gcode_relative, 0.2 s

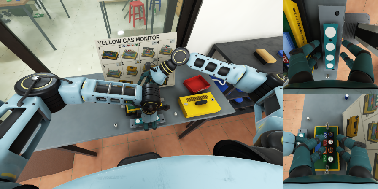R 446 -85 121, 0 67 -74, 100 0 0, 29, tips 19 -22 131, 19 22 131, -19 23 131, -19 -22 131. L 307 -80 28, 0 0 -100, -100 1 0, 55, tips 19 36 131, 19 -35 131, -19 -35 131, -19 35 131. Base. Head -11 56. Camera 123 -15 550, 55 -11 -83, -19 -98 0

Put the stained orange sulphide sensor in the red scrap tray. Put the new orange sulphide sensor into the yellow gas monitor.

T2 G91 G1 X0.1 Y0.3 Z3.9 A0.0 B0.0 C0.0 S54.3
